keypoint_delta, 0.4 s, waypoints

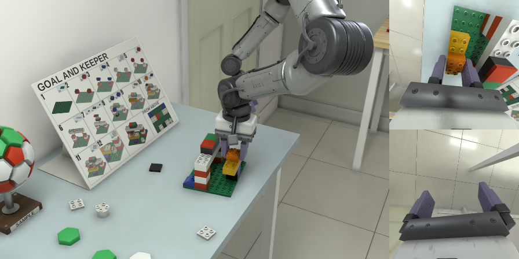R 205 808 1562, 43 85 -28, -20 -22 -96, 94. L 98 660 1024, 0 100 0, -94 0 33, 36. Base. Camera 1492, 0 50 87, 100 1 0

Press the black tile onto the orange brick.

R500500500 L500495500495500502505500498 B500500500
